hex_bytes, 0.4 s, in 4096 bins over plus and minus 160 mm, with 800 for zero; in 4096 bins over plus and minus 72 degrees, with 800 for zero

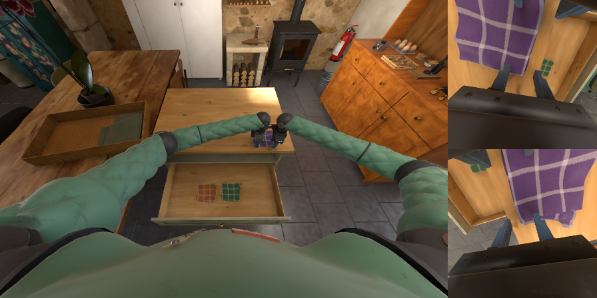R 312 784 583, -3 100 5, 6 -5 100, 46. L 205 784 591, 4 100 5, -6 5 -100, 48. Base. Head 0 55. Camera 1600, 0 82 57, 100 0 0

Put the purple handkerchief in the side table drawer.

8017FF8358008008009427FD80382F8008008008FF800800800800800
